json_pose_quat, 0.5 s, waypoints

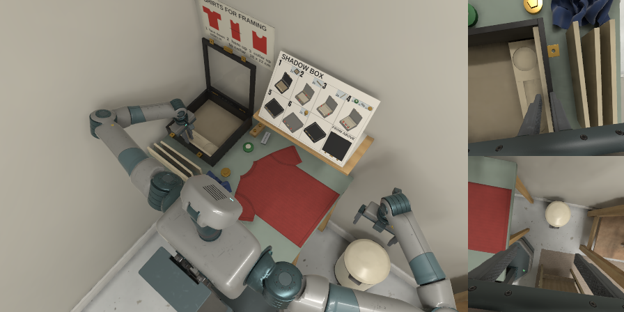R 480 -375 279, 0 0 -100, 1 -100 0, 128. L 424 584 100, 0 0 -100, -100 1 0, 19. Base. Camera -76 -301 1565, 33 37 -87, 63 -77 -9
{"right": {"position": [0.480, -0.375, 0.279], "rotation": [0.002, 1.000, 0.006, -0.001], "gripper": 0.128}, "left": {"position": [0.424, 0.584, 0.100], "rotation": [0.001, 0.704, -0.711, 0.000], "gripper": 0.019}, "base": [0.000, 0.000, 0.000]}

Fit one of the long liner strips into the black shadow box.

{"left": {"position": [0.440, 0.583, 0.100], "rotation": [0.001, 0.704, -0.711, 0.001]}}
